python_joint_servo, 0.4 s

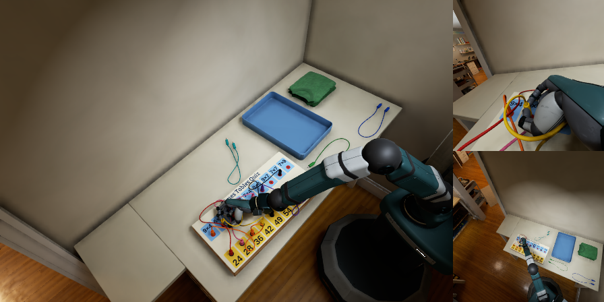R joints 29 41 98 -22 65, 708 -313 73, 79 19 -58, 25 -97 3, 2, tips 18 34 107, 18 57 108, 6 45 63. Torso joints 486. Base. Camera 826 134 1098, -22 -57 -79, -89 46 -8
arm.servo_j([0.501, 0.710, 1.716, -0.389, 1.143])
arm.gripper.move(0.002)
arm.move_thumb(0.018, 0.034, 0.107)
arm.move_index(0.018, 0.057, 0.108)
arm.move_middle(0.006, 0.045, 0.063)
torso.move(0.486)
base.move(0.000, 0.000, 0.000)

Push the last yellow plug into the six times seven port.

arm.servo_j([0.501, 0.728, 1.717, -0.408, 1.144])
arm.gripper.move(0.001)
arm.move_thumb(0.020, 0.054, 0.095)
arm.move_index(0.022, 0.039, 0.096)
